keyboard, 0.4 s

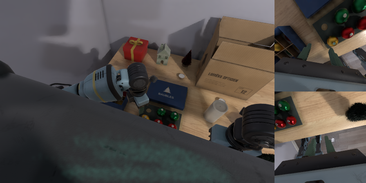R 266 481 105, 0 100 -1, 94 -1 -35, 30. L 3 555 315, 1 100 1, 42 0 -91, 59. Base. Head 21 54. Camera 1430, 0 81 58, 100 0 0

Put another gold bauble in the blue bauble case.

L> d30 f14 s32
